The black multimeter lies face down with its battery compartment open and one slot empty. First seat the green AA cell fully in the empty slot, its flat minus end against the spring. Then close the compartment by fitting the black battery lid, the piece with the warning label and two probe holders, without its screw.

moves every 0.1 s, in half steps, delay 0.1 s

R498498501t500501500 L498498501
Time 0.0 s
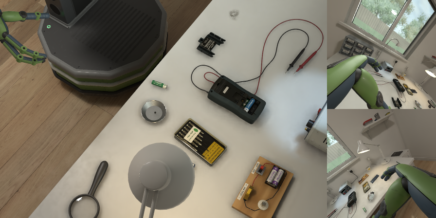C561 R413732436587549505504504400118t515472641i523610644m506610644e361617487 L556730557463541416412514546118t515527641i523390644m506390644e534627647

R516508500507498505500t500506502i500494500m500494500
R540522498519494513500t500511502i500488500m500488500
R569538496527492524500t500511504i500488500m500488500
R586548492534490532500t500512501i500488500m500488500 L500500503
R595552493535492536500t500509499i500488500m500488500
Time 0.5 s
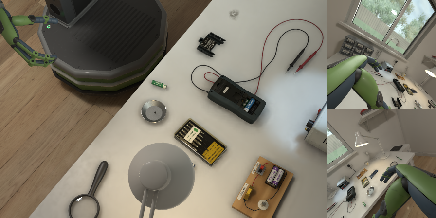C561 R422738436581556515507517402095t515486645i523596644m506596644e365617486 L556730557463541417412514546118t515527641i523390644m506390644e534627647

R596552494532494539500t500505498i500488500m500488500
R594552495527496540500t500505500i500488500m500488500
R591550495523498541500t500506501i500488500m500488500
R590550494519500542500i500488500m500488500
R589548495514502540500t500507499i500488500m500488500
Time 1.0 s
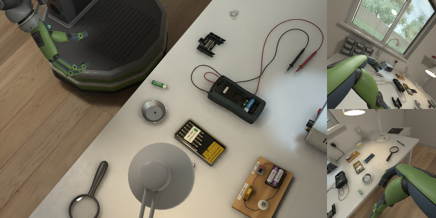C561 R440750435563572531502538408066t515495644i523576644m506576644e375619479 L556730557463541417412514546118t515527641i523390644m506390644e534627647

R580544500511502535500t500507501i500488500m500488500
R562534501507504531500t500510502i500493500m500489500
R548526499503504526500t500512502i500495500m500495500
R543520499501504523500t500511501i500496500m500497500
R546522499499504521500t500511500i500497500
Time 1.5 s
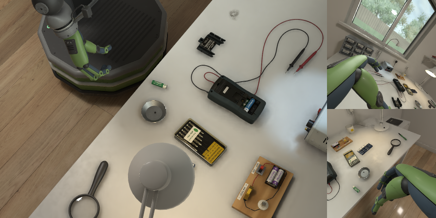C561 R453758435547582534491543410038t515510647i523563644m506563644e394621475 L556730557463541417412514546118t515527641i523390644m506390644e534627647

R551526500499504524500t500511500 L498498501
R556530499497506528500t500505501i499496499m500497499
R564534499495506532500t499502500i500500499m500500499e623522511
R577542499489510537500t499501500i500501500m500501500e632534513
R589548502484512541500
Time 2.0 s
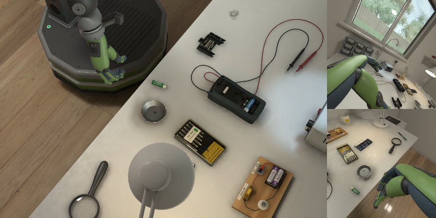C561 R465766434531590531478538410027t515519647i523561643m506561643e417624477 L556730557463541416412514546118t515527641i523390644m506390644e534627647

R595550503479514543500
R588548503476514540500t500501500
R573540505477514532500
R553530505479510522500
R530516502487506513500
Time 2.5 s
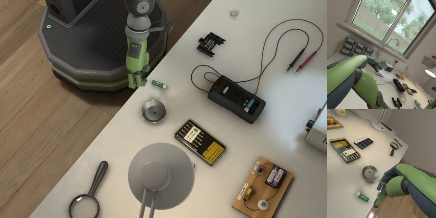C561 R481776434508599515462517409026t515520647i523561644m506562644e444636482 L556730557463541417412514546118t515527641i523390644m506390644e534627647

R511506501
hold
hold
hold
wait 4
R522504498
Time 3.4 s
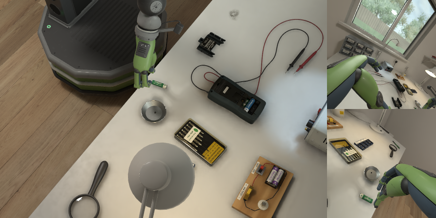C561 R482777434505599513461514409026t515520647i523561644m506562644e447638483 L556730557463541416412514546118t515527641i523390644m506390644e534627647

R543512496
R553530495
R543546496
R526552500
R513550500
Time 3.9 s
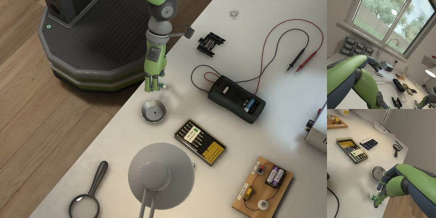C561 R490783433505599513461514409026t515520647i523561644m506562644e453645482 L556730557463541417412514546118t515527641i523390644m506390644e534627647

R504540502
R500530500
hold
hold
R498502501
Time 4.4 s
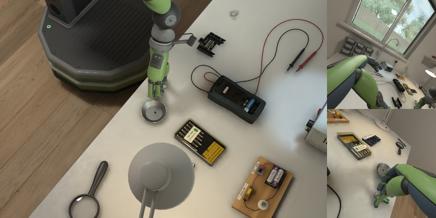C561 R491789433505599512461513409026t515520647i523560643m506562644e455650481 L556730557463541416412514546118t515527641i523390644m506390644e534627647

hold
R498502501502500499500
Ri501502501
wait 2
Rt500504500i500497501m500495500
hold
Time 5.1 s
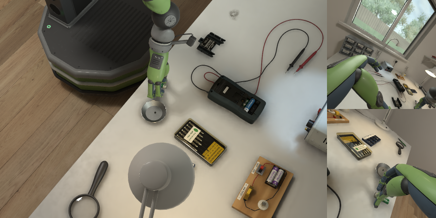C561 R491789432505599513461514409024t515521647i523560643m506561644e455650481 L556730557463541416412514546118t515527641i523390644m506390644e534627647

Rt500504499i500496500m500495500
Rt500504499i500496500m500495500
Rt500505500i500496500m500495500
Rt500498500i500496501m500495500
Rt500503500i500500499m500500499
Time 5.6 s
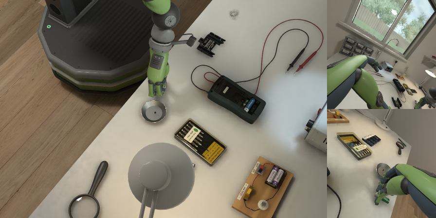C561 R491789432506599513461514409013t515526646i523553644m506553644e455650481 L556730557463541416412514546118t515527641i523390644m506390644e534627647

Rt501507500i500500499
R501488502e502494506
R504464499m500499500
R516434492496494493500t500505500
R534410485489480480500i499497499m500497499
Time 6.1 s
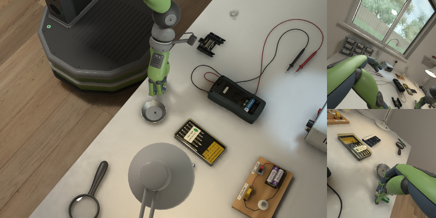C561 R492785432506599513461514409012t515528646i523555643m506555644e454647482 L556730557463541417412514546118t515527641i523390644m506390644e534627647

R545410479486470473500
R545430479486468473500
R540454483487472477500e516472541
R536468484486476480500e531486544
R534470485488476482500
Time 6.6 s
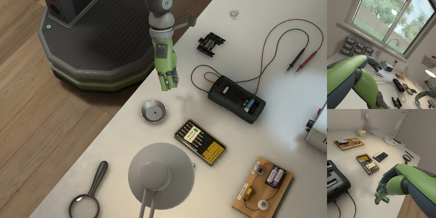C561 R502772428521598506483510402012t515528646i523554643m506555644e453637489 L556730557463541417412514546118t515527641i523390644m506390644e534627647

R533474486488476482500
R536478484488472482500e459500456
R543482480484470480500e430510423
R551480477481466477500
R554478474478464476500
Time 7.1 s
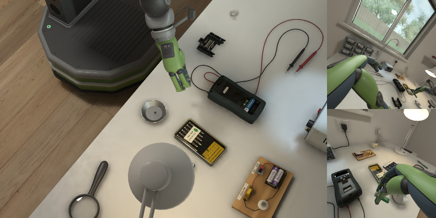C561 R511767424533594501503500400012t515528646i523554643m506555644e446638482 L556730557463541417412514546118t515527641i523390644m506390644e534627647

R566480470475458476500
R583486463470448473500
R600494455466440474500
R612500447463434473500
R614506446465436479500
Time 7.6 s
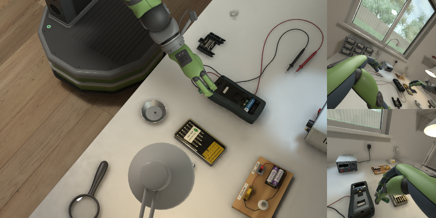C561 R530765416549587498538477410012t515528646i523554643m506555644e435651465 L556730557463541417412514546118t515527641i523390644m506390644e534627647

R608514448470442486500
R594520454477454491500
R575522462486466496500
R551518471492478499500
hold
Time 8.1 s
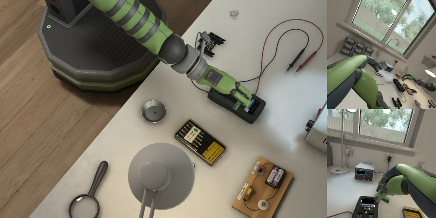C561 R549769407554584502562462431012t515528646i523554643m506555644e432678455 L556730557463541417412514546118t515527641i523390644m506390644e534627647

R509504492
hold
R498500501499500498500
hold
hold
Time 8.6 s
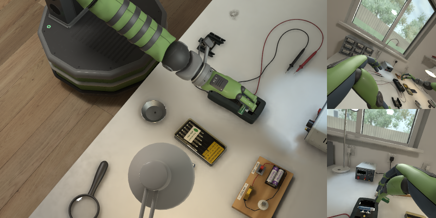C561 R550770406554584502563462433012t515528646i523554643m506555644e431681454 L556730557463541417412514546118t515527641i523390644m506390644e534627647

R521506514509500492500
R542516523517500486500
R552528529523500484500
R546534525520500486500
R531538519
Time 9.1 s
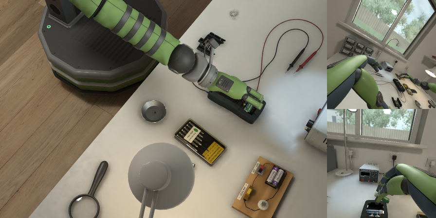C561 R558773410560580511561464429012t515528646i523554643m506555644e432693454 L556730557463541417412514546118t515527641i523390644m506390644e534627647

R516540510
R503534503
R496524498
R495512497499502498500
hold
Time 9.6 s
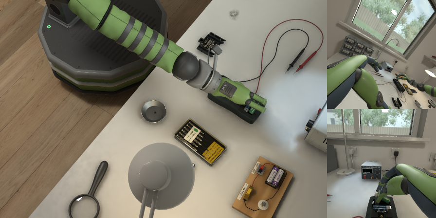C561 R560780411561578513560465428012t515528646i523554643m506554643e432702454 L556730557463541417412514546118t515527641i523390644m506390644e534627647

hold
R498498501500500500500
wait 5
R500496503
hold
hold
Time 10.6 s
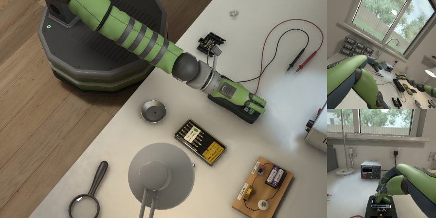C561 R560780411561578512560465428012t515528646i523554643m506554643e432702455 L556730557463541417412514546118t515527641i523390644m506390644e534627647

hold
Rt500502500i500499500m500499500
Rt501500500i500499500m500499500
Rt500499500i500501500m500501500
Rt500498500i500502500m500502500
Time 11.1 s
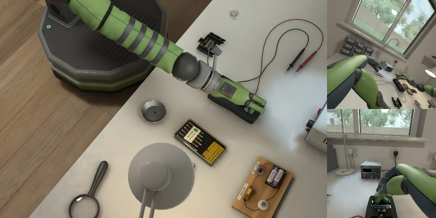C561 R560780411561578512560465428013t516527646i523555644m506554644e432702455 L556730557463541417412514546118t515527641i523390644m506390644e534627647

Rt499498500i500503500m500503500
Rt500497500i500503500m500503500
Rt500496500m500503500
Rt500495500
hold
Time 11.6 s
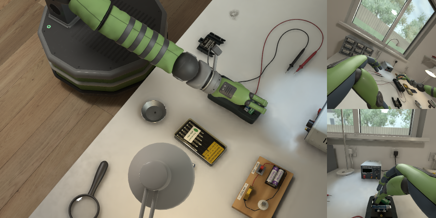C561 R560780411561578512559465428020t516524647i523559644m506559644e432702455 L556730557463541417412514546118t515527641i523390644m506390644e534627647

Rt499496500
R501492507494500502500
R506476511482498507500i500499500
R513464515465498513500
R521462516445498521500t499500500i500501500e591386552
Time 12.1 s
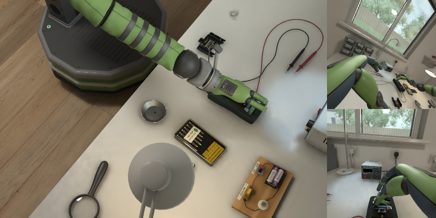C561 R561778412559581507561461431023t515521647i523558644m506559644e436694456 L556730557463541417412514546118t515527641i523390644m506390644e534627647

R526470520433500526500t500501500i500501500m500501500e612396574
R532480520430500528500i500501500
R528488516442500524500
R519490508464500516500
hold
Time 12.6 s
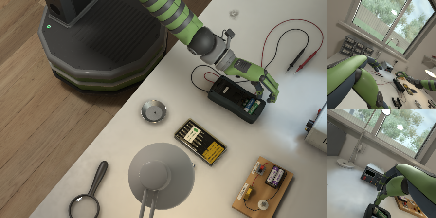C561 R566774413545585472570447451023t515522647i523559644m506560644e456679470 L556730557463541417412514546118t515527641i523390644m506390644e534627647

hold
hold
L498498501
R498498501
hold
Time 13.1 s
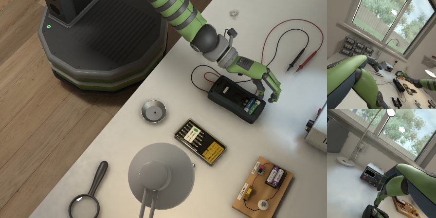C561 R566774413544585470570447452023t515522647i523559644m506560644e457678471 L556730557463541416412514546118t515527641i523390644m506390644e534627647

R496504501
R496512501
R493520501
R493520498
R492518496
R492516494
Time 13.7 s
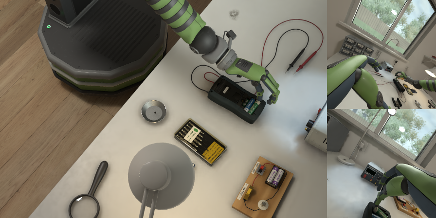C561 R566777413544585470570447452023t515522647i523559644m506560644e457681471 L556730557463541417412514546118t515527641i523390644m506390644e534627647

R489520493
R490524490
R490526490t499499500
R490528490t498498500
R488534492
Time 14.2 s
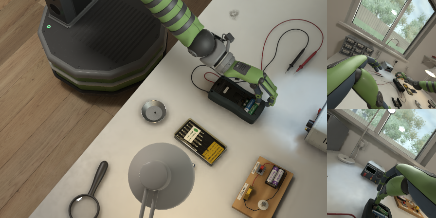C561 R564778412544585471570447452021t517524647i523559644m506560644e456682470 L556730557463541416412514546118t515527641i523390644m506390644e534627647

R490540490t496496500
R490544490
R491544492t494494500 L499498498
R495536494
R500522497t492492499
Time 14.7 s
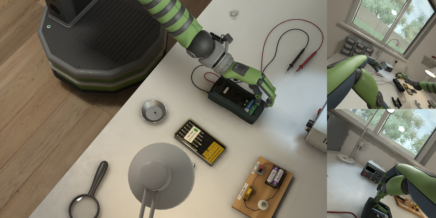C561 R564779412544585471570447452019t518526647i523559644m506560644e456684469 L556730558463540416412514546118t515527641i523390644m506390644e534627647

R506500501 L499498498
R503502500t495493499
hold
hold
Rt498496500 L497498500
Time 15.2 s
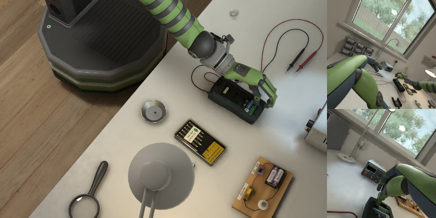C561 R565780412544585471570447452024t513521646i523559644m506560644e457683470 L556730557463541417412514546118t515527641i523390644m506390644e534627647

hold
Rt499497500
R495500497
R494494492t500497500
R486492483t500498500
R481494474
R481508480t500500499
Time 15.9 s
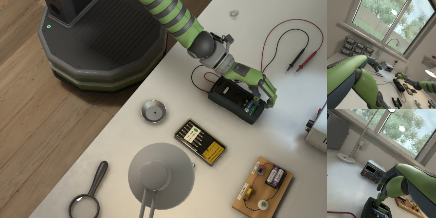C561 R564779411544585470570447452026t513519647i523559644m506560644e455683469 L556730557463541417412514546118t515527641i523390644m506390644e534627647

R487524490499500498500
R490542500t501501500
R491554502
R494556502
R497552503
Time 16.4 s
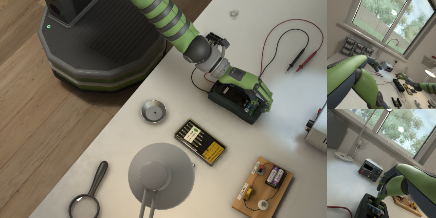C561 R561780409545584470569446452020t515525646i523559644m506560644e454685468 L556729558463540416412514546118t515527641i523390644m506390644e534627647

R502532499t500493500 L500500497
R505510496t500491500
R505490496t500490500
R503472497500504497500t500490500 L499498498
R497460500504516489500
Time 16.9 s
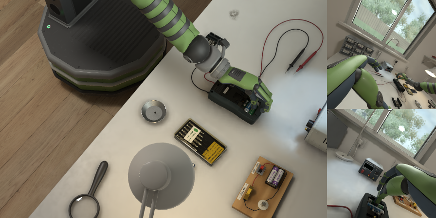C561 R562780408544585471570447452022t515522647i523559644m506560644e455683468 L556730557463541416412514546118t515527641i523390644m506390644e534627647

R490454500511532478500
R484460500518548468500t500502500
R482474497522558461500t500504500 L498498501
R479486494527564457500t500504500
R478492495530564455500t500503500
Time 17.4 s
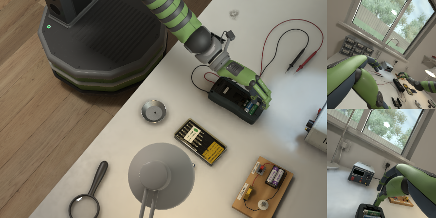C561 R560772408550580466543443430025t515520647i523559644m506560644e456678470 L556729557463541416412514546118t515527641i523390644m506390644e534627647

R477494493532562453500
R477496493532560453500
R477498493533558452500
R477500493536556452500
R477502493538554451500
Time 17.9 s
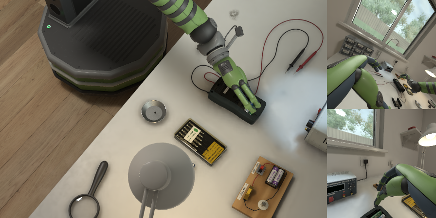C561 R556771406559570460490457410023t515522647i523559644m506560644e456682470 L556730557463541417412514546118t515527641i523390644m506390644e534627647

R475502492539554450500
R474504490539552447500
R471506490538546451500
R479504494526532466500
hold
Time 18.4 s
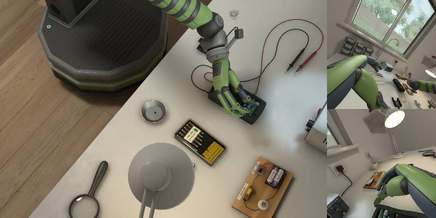C561 R551772403567559454447494415023t515522647i523559644m506560644e453685467 L556730557463541416412514546118t515527641i523390644m506390644e534627647

R497498500505506493500
hold
hold
R498498501
Rt500499500i500503501m500499499
Rt500488501i500515503m499491494
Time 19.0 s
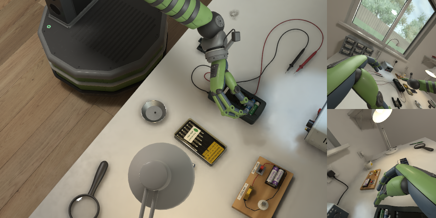C561 R551772403568557453443500418023t515522647i523559644m506560644e453685467 L556730557463541417412514546118t515527641i523390644m506390644e534627647

Rt500475501i497533503m499477472
Rt500461497i495541500m500474455
Rt500462493i494533497m501487454
Ri495518497m501499471
Rm501500485
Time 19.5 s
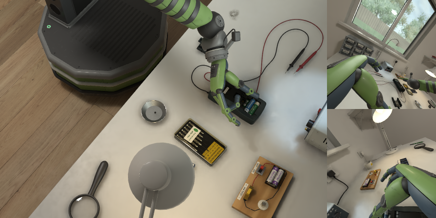C561 R551772403568557453443500418076t515479643i517607645m506533591e453685467 L556730557463541417412514546118t515527641i523390644m506390644e534627647

Rm501499493
hold
R490494516t500506502i500495500m500500499
R477488542500502500500t500512502i500489500
R461482573502504499500t500512504i500489500e482460491 L497498503
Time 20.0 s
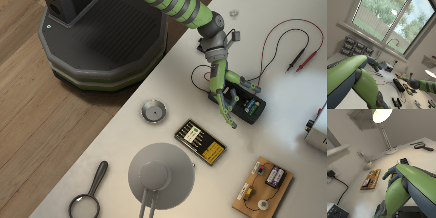C561 R550771404568557453443500418079t515476642i515607644m507533581e452684466 L556730557463541417412514546118t515527641i523390644m506390644e534627647

R452480599503508497500t500512500i500489500
R443484614503510497500t500509500i500489500
R441490621503510497500t500510499i500489499
R439500625503512497500t500506500i500489499
R438506623505512496500i500488500
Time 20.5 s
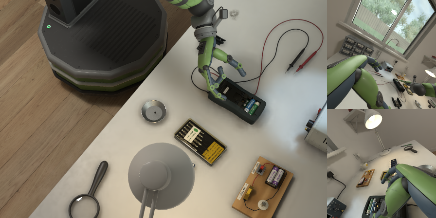C561 R540769425566557451439502421052t515494645i515588644m507533581e450674466 L556730557463541416412514546118t515527641i523390644m506390644e534627647

R439514622503512495500t500504498i500488501e509498508
R441520621503512495500t500506499i500488500e515512509
R444528615502510496500t500507501i500488500
R448530604503510497500t500511502i500494500
R456530588502508499500t500511501i500495500
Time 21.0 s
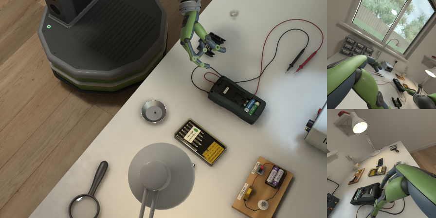C561 R528772450564556447433506426036t515500645i515568644m507534581e453676468 L556729557463541417412514546118t515527641i523390644m506390644e534627647

R463528569502506499500t499511501
R475520549t499511501
Rt499502500i500496499m500499499
Rt499501500i500496499m500499496
Rt499504500i500501500m500499500
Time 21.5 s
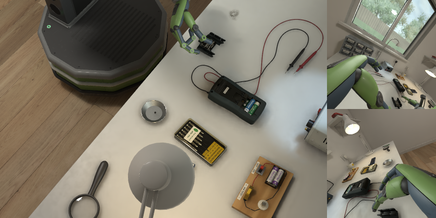C561 R522777461562556445430507429024t516510646i515563643m506535580e456679470 L556730557463541416412514546118t515527641i523390644m506390644e534627647

Rt499505500
hold
Rt499500500i500499500
Rt499503500i500496499m500498498
Rt499502500i499500500m500498501
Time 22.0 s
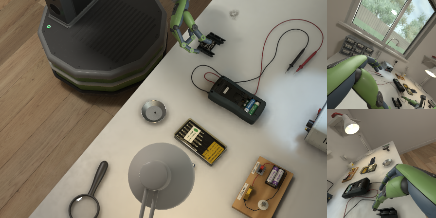C561 R522777461562556445430507429022t516512646i515563643m506535580e456679470 L556730557463541416412514546118t515527641i523390644m506390644e534627647

R497500500i500499500m500498501
Rt499504501i500499500m501499498
Rt499501500i500501500m500499501
Rt499503500i500499499m500499499
Rm500499497
Ri500498500m501500496
R500500503m501500496
R504514520t498502500m500500496
